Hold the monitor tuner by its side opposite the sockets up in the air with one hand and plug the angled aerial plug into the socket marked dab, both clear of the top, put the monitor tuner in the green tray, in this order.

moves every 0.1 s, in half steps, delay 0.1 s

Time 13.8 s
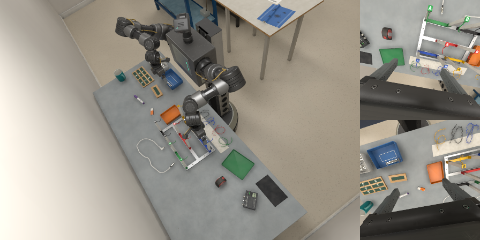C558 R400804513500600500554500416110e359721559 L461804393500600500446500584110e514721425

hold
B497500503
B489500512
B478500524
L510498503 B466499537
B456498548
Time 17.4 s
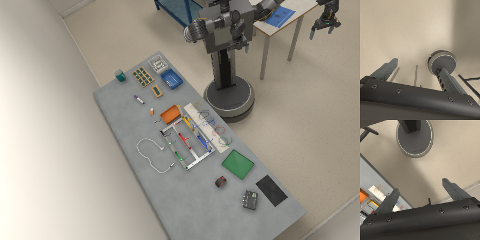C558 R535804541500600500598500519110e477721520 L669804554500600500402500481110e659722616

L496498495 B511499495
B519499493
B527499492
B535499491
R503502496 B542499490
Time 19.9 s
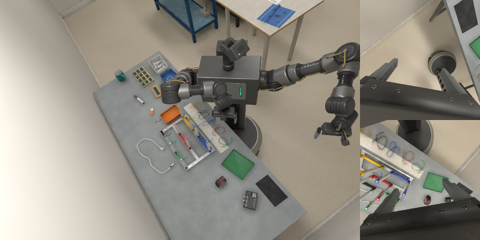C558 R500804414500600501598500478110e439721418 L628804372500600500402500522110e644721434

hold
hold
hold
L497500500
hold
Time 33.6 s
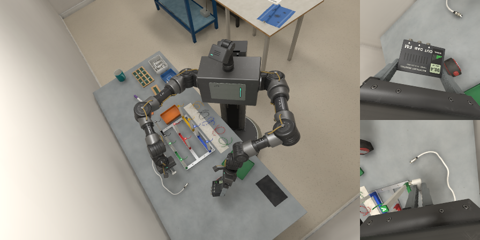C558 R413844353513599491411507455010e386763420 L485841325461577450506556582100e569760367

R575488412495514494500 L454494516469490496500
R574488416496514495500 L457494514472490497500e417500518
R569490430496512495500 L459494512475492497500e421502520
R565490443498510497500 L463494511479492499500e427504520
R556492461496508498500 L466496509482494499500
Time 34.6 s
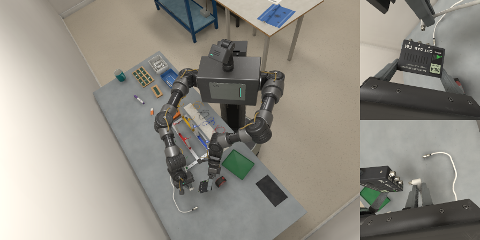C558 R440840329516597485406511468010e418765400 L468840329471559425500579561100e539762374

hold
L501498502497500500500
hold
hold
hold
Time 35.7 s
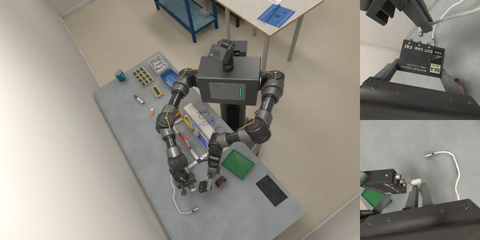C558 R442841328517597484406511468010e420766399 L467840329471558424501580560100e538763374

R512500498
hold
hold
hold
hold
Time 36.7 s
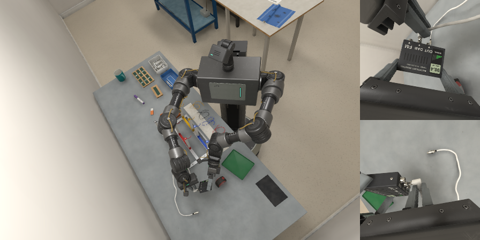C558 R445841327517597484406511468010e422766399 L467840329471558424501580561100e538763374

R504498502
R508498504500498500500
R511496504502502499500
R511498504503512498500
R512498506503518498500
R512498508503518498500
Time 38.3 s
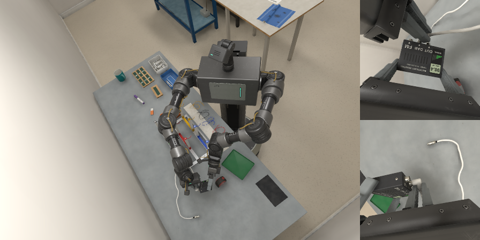C558 R449841328517597484403514480013e422766399 L468840329471558424500580560100e539763374

R492456506
R490438510500500500500e494450512
R489436512e497444515 L504496502501500502500
R492444509 L521496504505496503500
R495454507501502502500 L541494506509494508500
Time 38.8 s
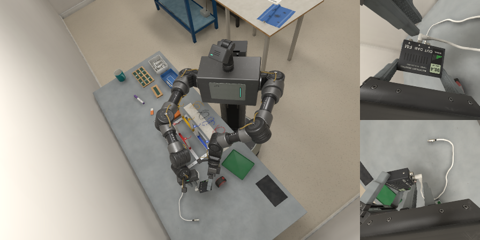C558 R447831330517597484403514479017e421759401 L468840329471558424501579561100e539763374

R497472502 L567494510514488512500e563484480
R500488500 L585494514520486515500e582480478
L600496520527482517500e598478478
L605500526529482518500e609484480
L603504533531480519500e610490484
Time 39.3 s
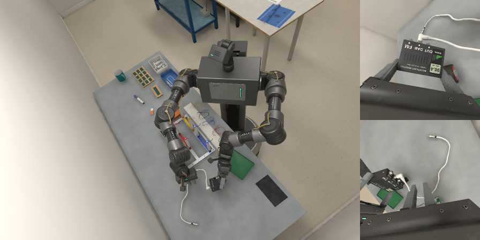C558 R446825330516597485403513480017e422754402 L486839332472567431485568572100e554759370

L598510540529480520500e607498489
L589514544529480520500e600504494
L584522551531480519500e593510498
L573530560531480519500e584514500
L562538568531480519500
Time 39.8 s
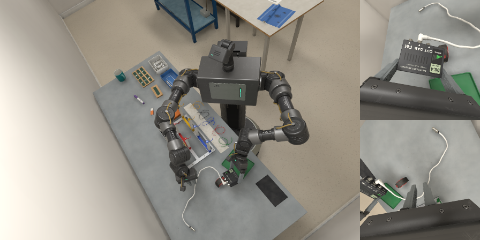C558 R446825330516597485403513480017e422754402 L508842342471577444464545581100e579759367

L548550579531482519500
L536560587531482519500
L524564591528482519500
L515564590527484517500
L510560579522486515500e508554494
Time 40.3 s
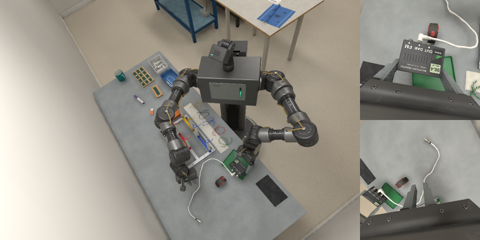C558 R447825330516597485403513480017e422754402 L518855362466584459446518582100e592768367

L509554569518488513500e510552497
L508544555514490512500e509544495
L506536543512494508500
L504526527509496505500
L502518516
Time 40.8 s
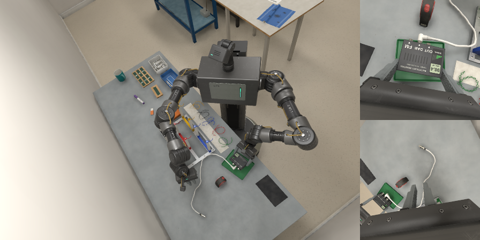C558 R446825330516597485403513480017e422754402 L519866375461586467438502578100e594780366

L501510507
hold
hold
hold
L499510498
L498524497
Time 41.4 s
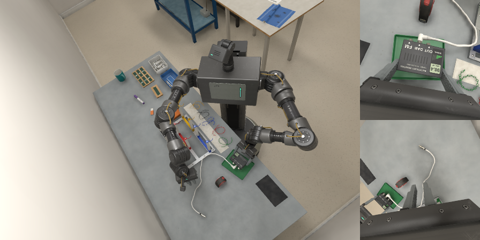C558 R446825330516597485403513480017e422754402 L520869377461586468437500578100e594783366

L499530498
L500528497
L500524500
L501520502
L498514501
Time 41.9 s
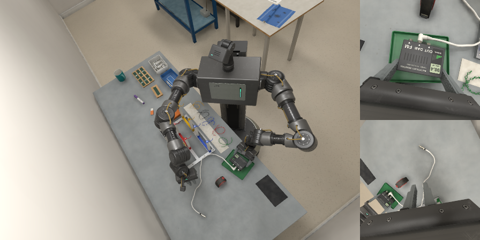C558 R446825330516597485403513480017e422754402 L519875376461586468437500578100e596790366

L498510501
L500506500
hold
hold
hold
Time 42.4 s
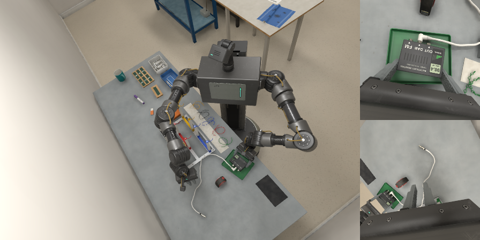C558 R446825330516597485403513480017e422754402 L519878376460586468437500578100e597793367

L501502502500500500510
hold
hold
L500500500
L501484502
L508460507
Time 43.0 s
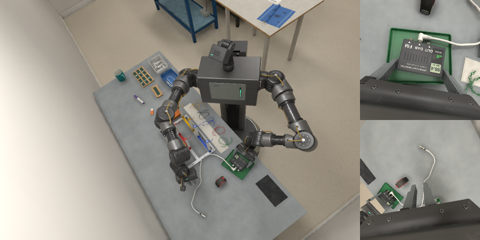C558 R446825330516597485403513480017e422754402 L519878376461586468437500578110e597793367

L512432511
L517412515e486398496
L516406513e484390500
L514412512
L510430510
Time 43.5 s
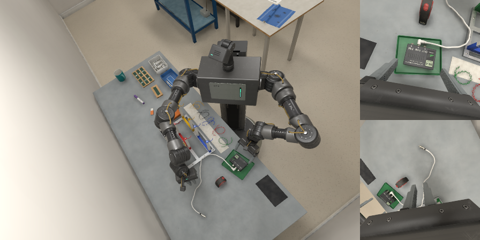C558 R446825330516597485403513480017e422754402 L522863379460586468437500578110e595776366

L506450508e495432509
L502470512502502499500e461396518
L502476503500500500500e439360533
L503482498e451388531
Le481450518
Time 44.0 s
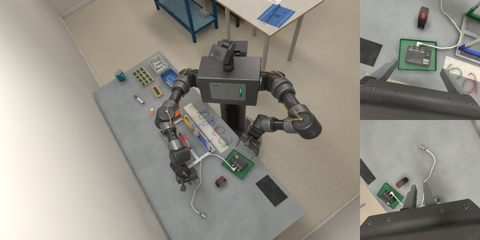C558 R447825330516597485403513480017e422754402 L524851381460586469438500578110e589752370

hold
hold
hold
L500500500
hold
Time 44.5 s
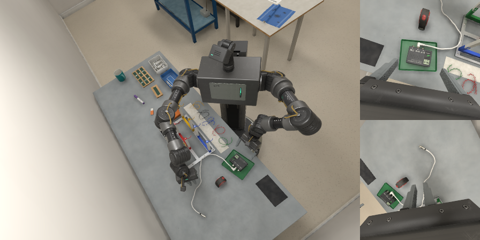C558 R447825330516597485403513480017e422754402 L524850380460586468437500578110e587746372

hold
hold
hold
hold
hold
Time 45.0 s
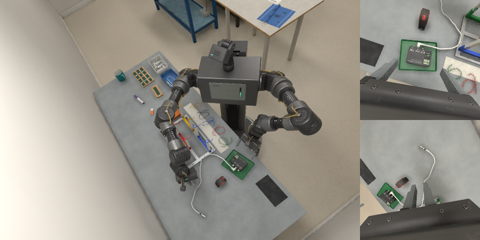C558 R447825330516597485403513480017e422754402 L524850380460586468437500578110e588746372

hold
hold
hold
hold
hold
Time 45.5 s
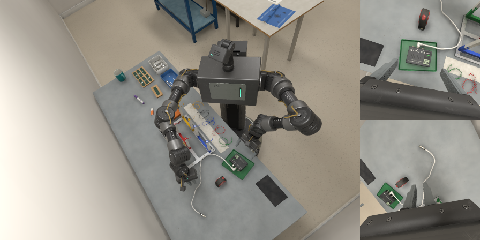C558 R446825330516597485403513480017e422754402 L524850380460586468437500578110e588746372

hold
hold
hold
hold
hold
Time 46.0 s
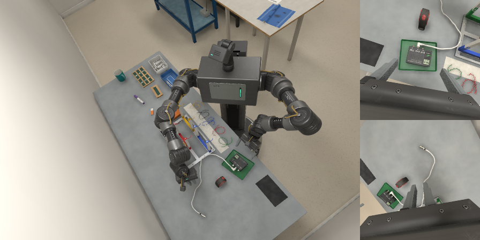C558 R446825330516597485403513480017e422754402 L524850380460586468437500578110e588746372

done
